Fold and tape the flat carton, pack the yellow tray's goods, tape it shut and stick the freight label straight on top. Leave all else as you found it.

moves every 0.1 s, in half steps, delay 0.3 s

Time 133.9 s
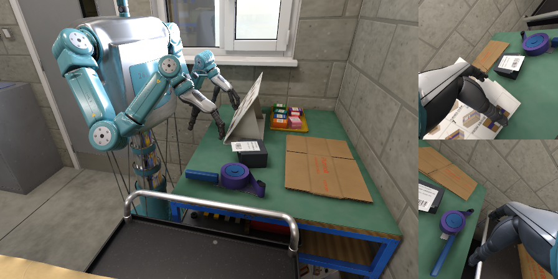C529 R492584418500600500588500452096t515488623i521606624m504606625e419582407 L512596502500600500412500548096t515512623i521394624m504394625e464596560

hold
R500494500 L500494500
R500480500e500488513 L500482500e497482497
R500464500e497472520 L500464500e493464498
R498452501e500460521 L498452501e495454497
R498446501e505458517 L498446501e502454491
R500450500e505458515 L502450499e502456493
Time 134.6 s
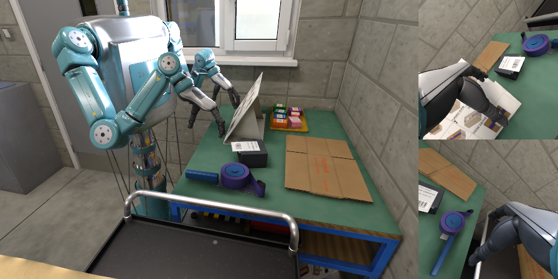C529 R493581418500600500588500452096t515488623i521606624m504606625e419581408 L512593502500600500413500548096t515512623i521394624m504394625e464595559

R502454499e502460514 L502454499e499456496
R500460500e498462513 L500458500e496458499
R500462500e498462515 L500460500e494458500
R500472500e492466517 L500470500e487460506
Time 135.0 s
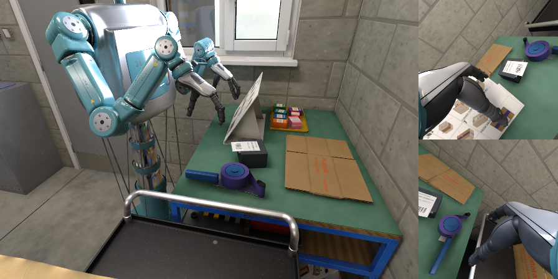C529 R492571418500600500588500452096t515488623i521606624m504606625e420572412 L512582502500600500412500548096t515512623i521394624m504394625e464585558

R500486500e492482517 Le487474506
hold
hold
hold
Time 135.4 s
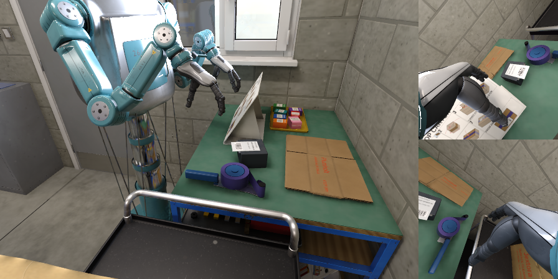C529 R492564418500600500588500452096t515488623i521606624m504606625e419564415 L512575502500600500412500548096t515512623i521394624m504394625e463576558

hold
hold
B500500505
B501501514
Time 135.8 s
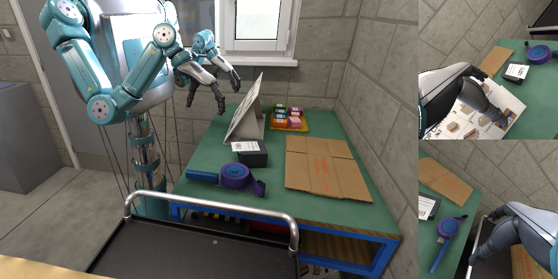C529 R492564418500600500588500452096t515488623i521606624m504606625e419564416 L512575502500600500413500548096t515512623i521394624m504394625e462575558

B501501524
B501501534
B502502544
R500500500 B502502552
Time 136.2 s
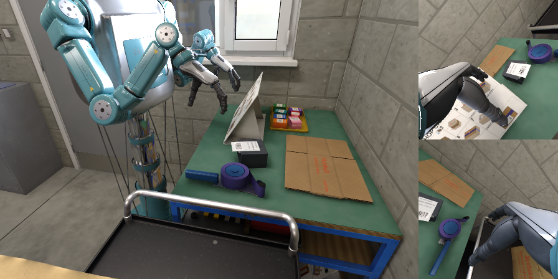C529 R495564420500600500589500454096t515488623i521606624m504606625e421564416 L512575505500600500411500546096t515512623i521394624m504394625e461575559

B502502560
B503502566
B503503571
B503503575
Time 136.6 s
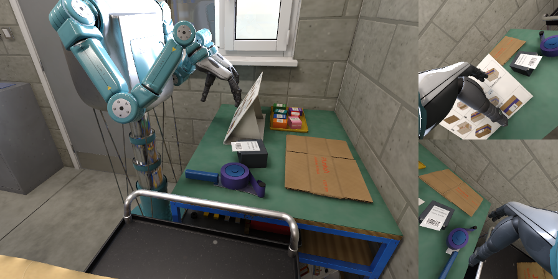C529 R507564433500600500594500467096t515488623i521606624m504606625e432564419 L512575520500600500406500533096t515512623i521394624m504394625e454575566

B503503578
B503503580
B503503579
B503503577
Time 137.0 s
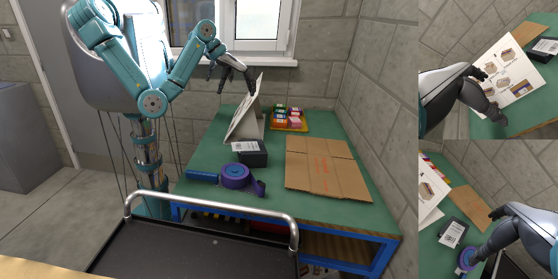C529 R521564457500600500599500489096t515488623i521606624m504606625e451564426 L508575542500600500401500511096t515512623i521394624m504394625e441575574

B503503574
B503503569
B503503563
B503502557
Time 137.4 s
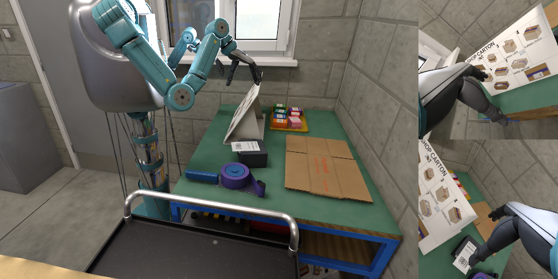C529 R531564485500600500599500513096t515488623i521606624m504606625e470564439 L497575565500600500401500488096t515512623i521394624m504394625e425575580

B502502549
B501502540
B501501530
B501500520
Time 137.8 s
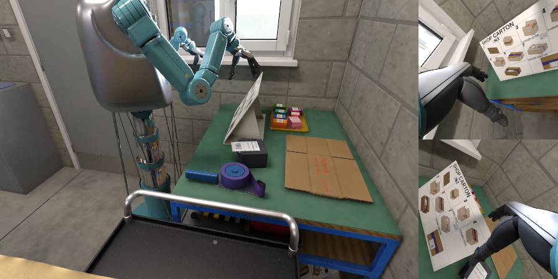C529 R533564509500600500595500531096t515488623i521606624m504606625e483564452 L485575581500600500405500469096t515512623i521394624m504394625e411575582

B501500510
hold
hold
hold
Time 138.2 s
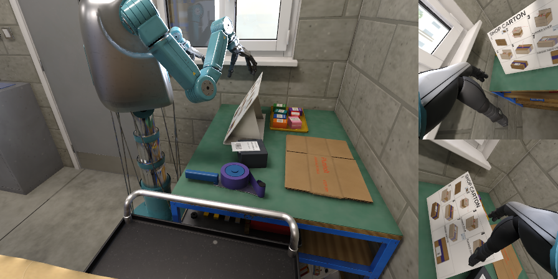C529 R533564519500600500592500539096t515488623i521606624m504606625e488564460 L479575587500600500408500461096t515512623i521394624m504394625e404575582

hold
hold
R505502503502502501500t500504501i500497501m500496500
R511502505504506505500t500509501i500491501m500491500e511492498
R519502508506512509500t500510501i500489501m500488500e522484496
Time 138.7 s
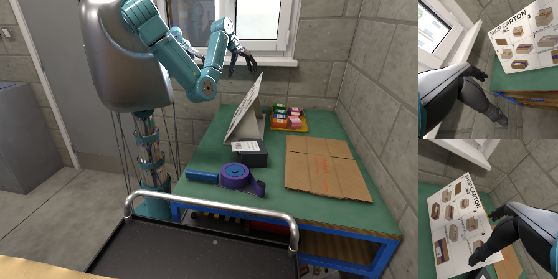C529 R533564519500600500592500539096t515488623i521606624m504606625e489564460 L479575587500600500408500461096t515512623i521394624m504394625e404575582

R526504511508516510500t500513500i500488500m500488500e526482498
R531506515511518512500t500512500i500489500m500488500e524480500
R533506516510518514500t500512500i500489500m500488500e524478500
R534506514510518514500t500513500i500489500m500488500e525478503
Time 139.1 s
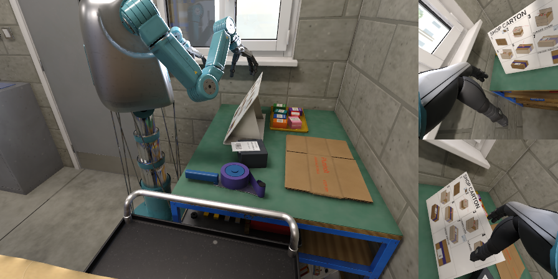C529 R535564520496600502594503535086t515496624i521597626m504598625e491562460 L479575587500600500408500461096t515512623i521394624m504394625e404575582

R534508514511518515500t500512500i500489500m500488500e523480502
R534508514512520514500t500504500i500498500m500499500e522480503
R533506516511520512500t501515498i500490499m500495499e516482509
R531506515511520512500t500501500i500497500m500497500e516482509
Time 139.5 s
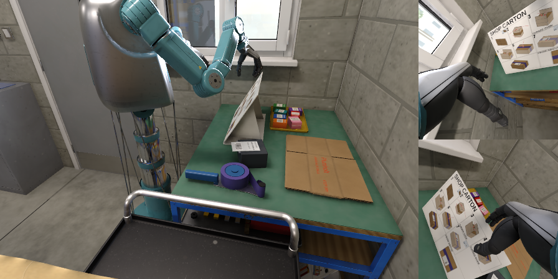C529 R541565523487599510597510522057t515511624i521583626m504583625e496558460 L479575587500600500408500461096t515512623i521394624m504394625e404575582

R531506515511520515500t500505499i500494499m500496499e517480507
R534508514510518514500t499496500i500501500m500499500e515482510
R534508514511518512500t500498500e515482510
R533506516511520512500e517478507
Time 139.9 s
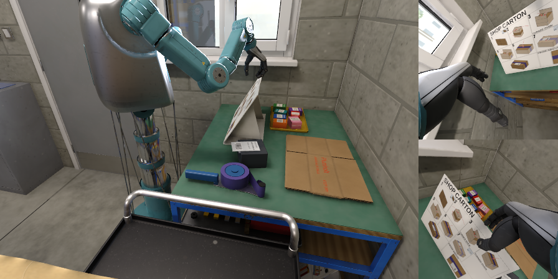C529 R548567527479596520598519509036t516523624i521573625m504576625e500553462 L479575587500600500408500461096t515512623i521394624m504394625e404575582

R531506515510520514500e519474504
R531506515510520514500e518474505
R532508513511520512500e515480510
R533508516512520514500e514478512
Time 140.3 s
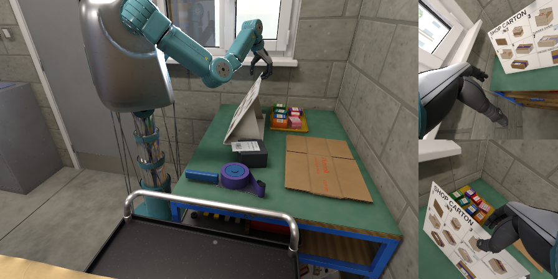C529 R555568531473591531596529498039t515520624i521574625m504575625e504549464 L479575587500600500408500461096t515512623i521394624m504394625e404575582

R531508515512518514500e514476512
R530506514511518512500e511476515
R528506512509518511500
R522504511506514509500
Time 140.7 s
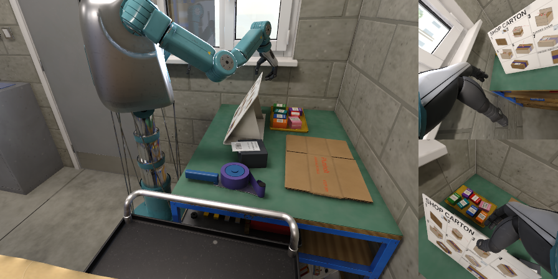C529 R561570534468585542591540487039t515520624i521574625m504575625e507544466 L479575587500600500408500461096t515512623i521394624m504394625e404575582

R514504508504508505500
R506502502502504501500
hold
hold
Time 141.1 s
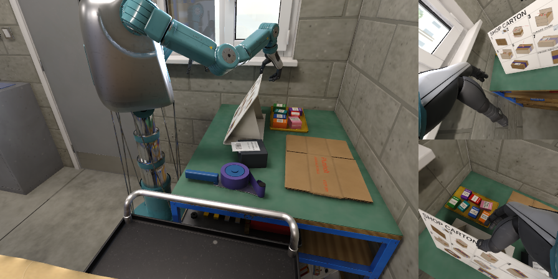C529 R567571537466579551585549479039t515520624i521574625m504575625e509539470 L479575587500600500408500461096t515512623i521394624m504394625e404575582

hold
R494508501
R488516504
R479526505
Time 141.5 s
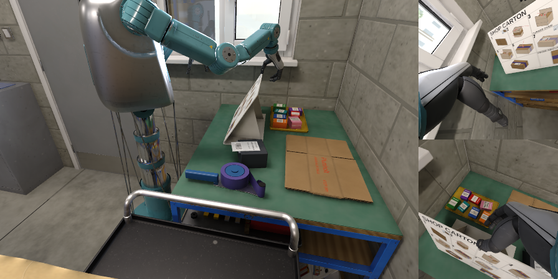C529 R568571538467579552584550478039t515520624i521574625m504575625e509539470 L479575587500600500408500461096t515512623i521394624m504394625e404575582

R473532508
R474536506
R478534507
R481534506
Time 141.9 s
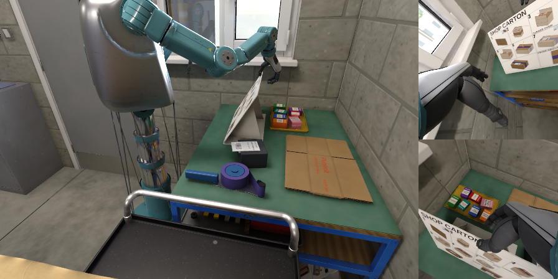C529 R565575538467579552584550478039t515520624i521574625m504575625e508541470 L479575587500600500408500461096t515512623i521394624m504394625e404575582

R482532505
R485526504
R489518502
hold
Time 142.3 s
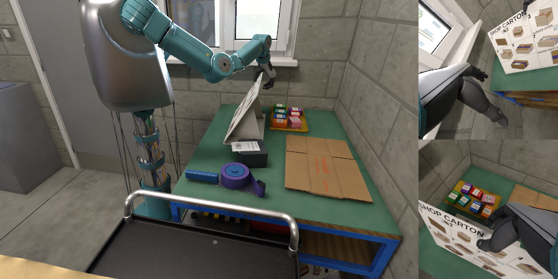C529 R560582540467579552584550478039t515520624i521574625m504575625e504547469 L479575587500600500408500461096t515512623i521394624m504394625e404575582

hold
hold
Rt500504500i500496500m500496500
hold
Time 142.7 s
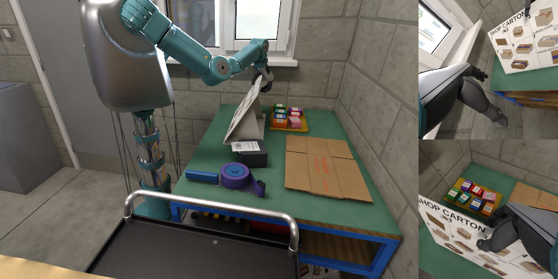C529 R558585540467579552584550478039t515520624i521574625m504575625e503549468 L479575587500600500408500461096t515512623i521394624m504394625e404575582

Ri500496500m500496500
Rt500503500i500496500m500496500
Rt500503500i500496500m500496500
Ri500496500m500496500
Rt500503500i500496500m500496500
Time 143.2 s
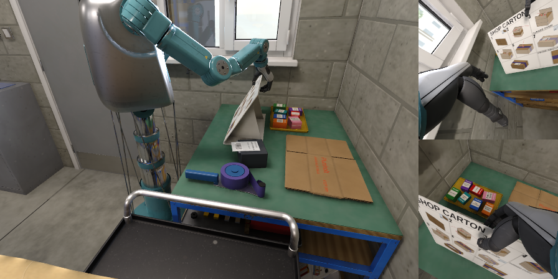C529 R558585540467579552584550478032t516524624i521570625m504571625e503549468 L479575587500600500408500461096t515512623i521394624m504394625e404575582

Rt499503500i500496500m500496500
Ri500496500m500496500
Rt500503500i500495500m500496500
Rt500503500i500495500m500496500
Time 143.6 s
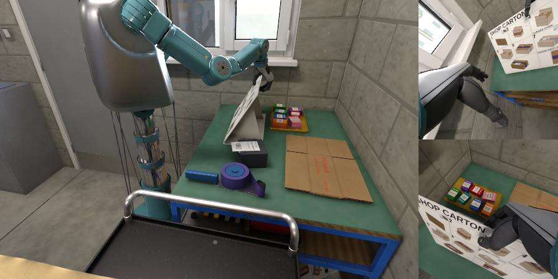C529 R558585540467579552584550478023t516527624i521565625m504566625e503549468 L479575587500600500408500461096t515512623i521394624m504394625e404575582

Rt500504500i500495500m500496500
Ri500495500m500496500
Rt500504500i500495500m500496500
Ri500495500m500496500
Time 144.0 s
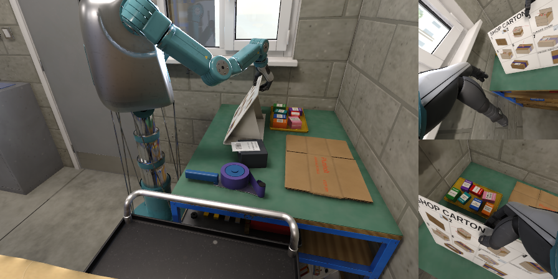C529 R558585540467579552584550478015t515530624i521559625m504561625e503549468 L479575587500600500408500461096t515512623i521394624m504394625e404575582

Rt500504500i500495500m500496500
Rt500504500m500495500
Rt500504500m500495500
Rt500502500
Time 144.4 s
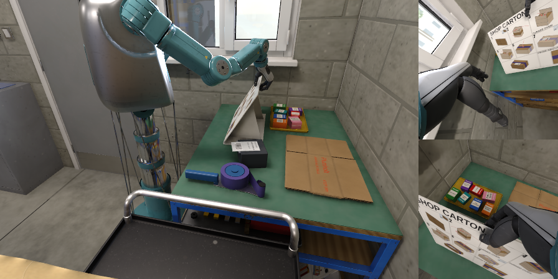C529 R558585540467579552584550478005t515534624i521553626m504556625e503549468 L479575587500600500408500461096t515512623i521394624m504394625e404575582

Rt501512496i499489496m500497498
Rt503526488i498480490m500493495
Rt505535481i497474486m501489493
Rm501490494
R500500500t505534482i497474486m501489494
hold
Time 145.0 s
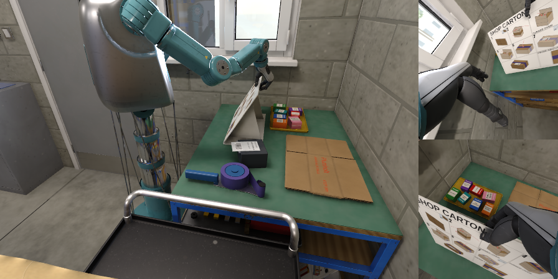C529 R558585540467579552584550478000t515538624i521550626m504551625e503549468 L479575587500600500408500461096t515512623i521394624m504394625e404575582

hold
R502496501502500504500
R502488501503500507500
R502476501503500510500
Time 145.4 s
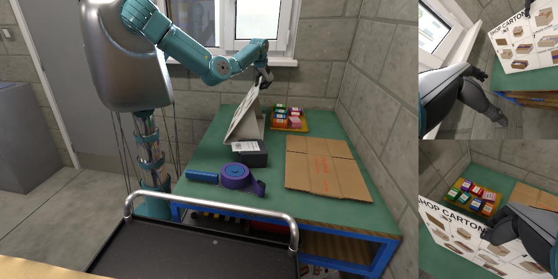C529 R558585540467579552584550478000t516538624i521550625m508550624e503549468 L479575587500600500408500461096t515512623i521394624m504394625e404575582

R500464500504500515500
R501452498504500515500
R503440500503500510500t506535481i497476487
R501432498501500506500e526466494
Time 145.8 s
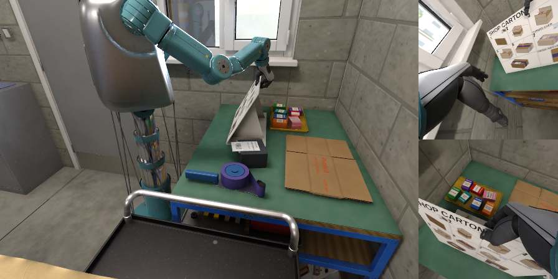C529 R558583540464577553582553478000t515538624i521549625m508551624e504548469 L479575587500600500408500461096t515512623i521394624m504394625e404575582

R500426500i497477487m496487493e532456483
R501422498e532452483
R500422500e523458495
R498426499t508536481
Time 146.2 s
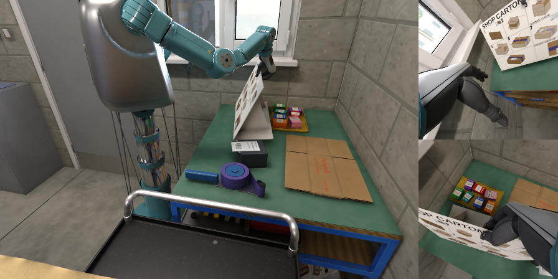C529 R558571540459573555577560479000t514538624i521548625m509551624e508542470 L479575587500600500408500461096t515512623i521394624m504394625e404575582

R500432500
R500448500
R500466500e508478499
R500484500e506486495
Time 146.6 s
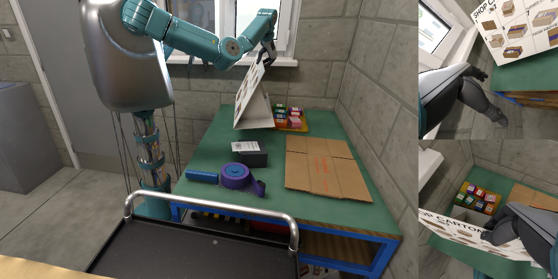C529 R558556540459573555577560479000t515538624i521548625m509551624e513533468 L479575587500600500408500461096t515512623i521394624m504394625e404575582

hold
Rt508536480i497478488m497486492
hold
Rt509536480m498487493 E498499
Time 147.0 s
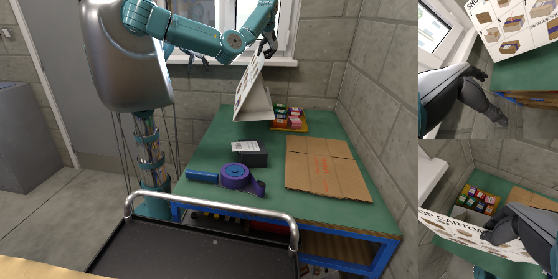C529 R558548540458573555577560479000t515538624i521548625m509551624e515529469 L479575587500600500408500461096t515512623i521394624m504394625e404575582

Rm501490495 E482489
Rm502492496 E453472
E418452
E391435
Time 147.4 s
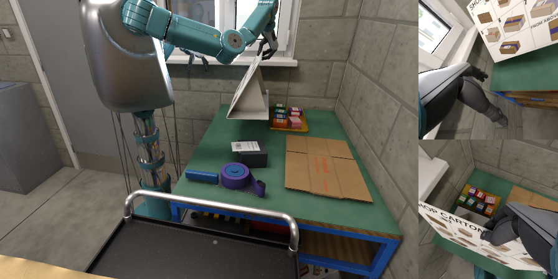C529 R558548540458573555577560479000t515538624i521549625m503550624e515529469 L479575587500600500408500461096t515512623i521394624m504394625e404575582

Rm501490494 E378428
E383430
E405444
Rm499488493 E440464
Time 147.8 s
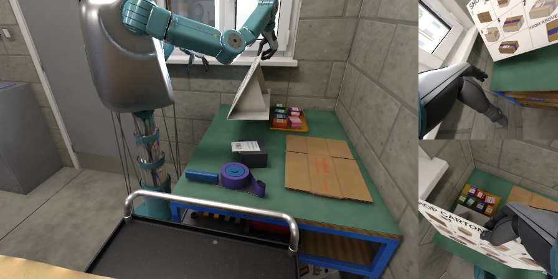C529 R558548540458573555577560479000t515538624i521549625m504552625e515529469 L479575587500600500408500461096t515512623i521394624m504394625e404575582

hold
hold
Rm501491496
hold
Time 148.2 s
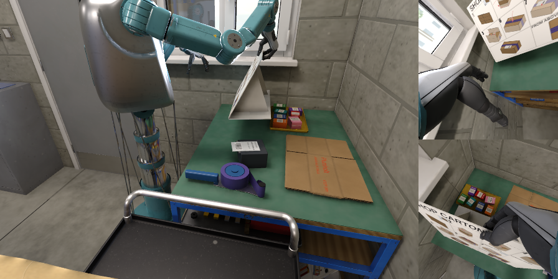C529 R558548540458573555577560479000t516538624i521549625m505551624e515529469 L479575587500600500408500461096t515512623i521394624m504394625e404575582

hold
hold
R493498483502502500500
R486500464502506500500
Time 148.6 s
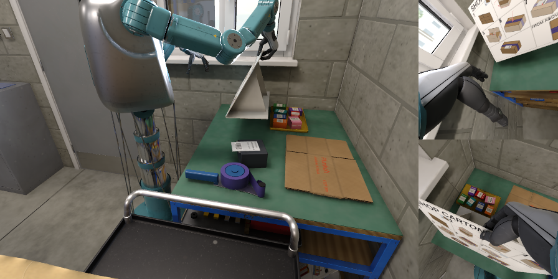C529 R558548540458573555577560479000t515538624i521549625m503551625e515529469 L479575587500600500408500461096t515512623i521394624m504394625e404575582

R477504433504512499500
R468504410506518497500e485544405
R462504397506520497500e485528375
R459504391506520497500e477516366
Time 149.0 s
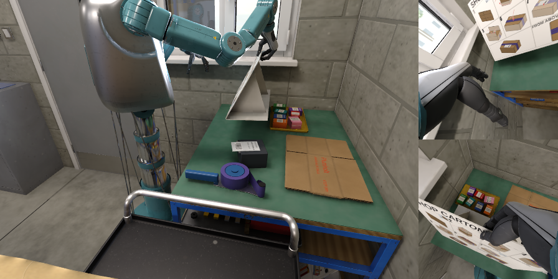C529 R557548537460573556577560478000t515538624i521549625m503552625e514531465 L479575587500600500408500461096t515512623i521394624m504394625e404575582

R459508389506520499500e467506365
R459506391506520499500e457496367
R459506391504522499500e448492374
R459506389504522499500
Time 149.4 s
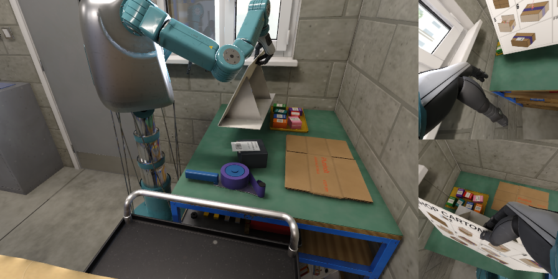C529 R550549517471571564576558470000t515538624i521549625m503551625e511538441 L479575587500600500408500461096t515512623i521394624m504394625e404575582

R461506389506522501500
R461506391507522503500e416474391
R464504396505522505500e415470406
R465502404503522506500e414484430
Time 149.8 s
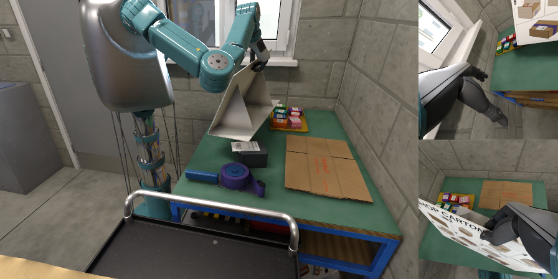C529 R542551494483570570571557460000t515538624i521549625m503551625e500537414 L479575587500600500408500461096t515512623i521394624m504394625e404575582

R465502404503524508500e410510453
R464506396504526510500e403540475
R465506390504526510500t507536480m502490495
R463506388504526510500e406546496
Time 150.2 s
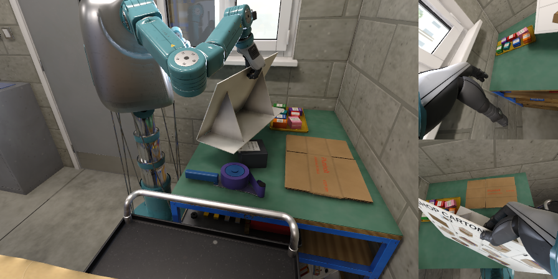C529 R535551472494567574563560451000t515538624i521549625m503551625e481533395 L479575587500600500408500461096t515512623i521394624m504394625e404575582

R461506391504528510500e406524492
R461506391504528510500e405504488
R459506391504526510500e407494490
R459506391503524508500e412490493
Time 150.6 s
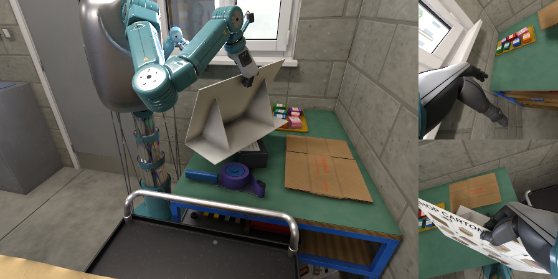C529 R527552450504564576549565442000t515538624i521549625m503551625e461542391 L479575587500600500408500461096t515512623i521394624m504394625e404575582

R457506391503522506500e419498502
R455504394503522506500e429508511
R453504394505520503500e440510517
R451504394505518503500
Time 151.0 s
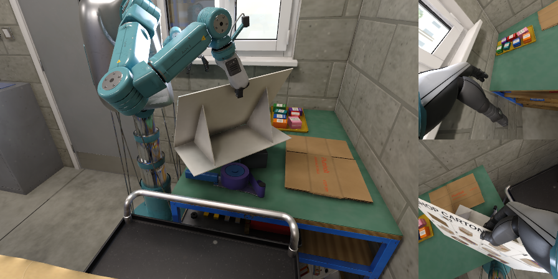C529 R519553427515563576534569436000t515538624i521549625m503551625e442541389 L479575587500600500408500461096t515512623i521394624m504394625e404575582

R449504395503518504500
R450504396502518502500
R450506396502518502500
R450506396502518502500m502489494
